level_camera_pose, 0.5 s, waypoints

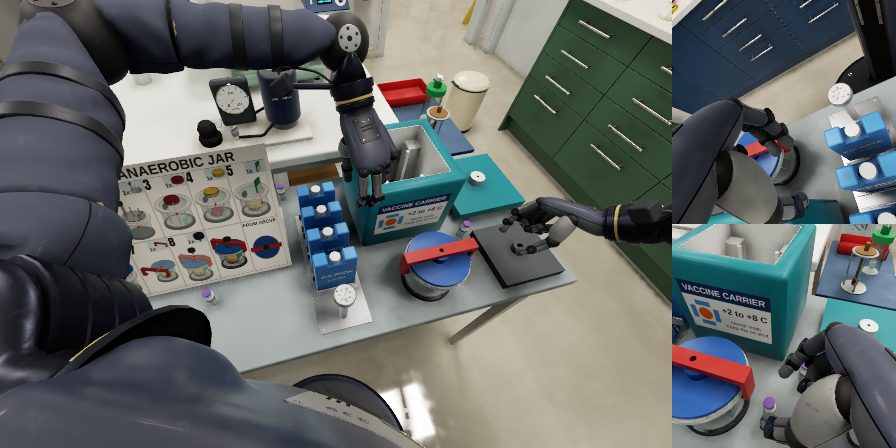R 351 479 298, -54 83 -14, -24 0 97, 23, tips 15 20 124, 16 73 126, 7 43 74, -10 40 66, -22 39 60. L 36 386 347, -4 100 7, -45 -8 89, 43, tips 15 -18 124, 24 -76 125, 6 -76 125, -10 -40 66, -21 -39 59. Base. Camera 652, 0 82 57, 100 0 0
R588620325446583486476500597023t500500500i500500500m500500500r500500500l500500500 L509597337496600507455492589043t500500500i500500500m500500500r500500500l500500500 B500500500

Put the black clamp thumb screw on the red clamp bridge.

R581626329415548479476500597023 L462591346496600504437495577044
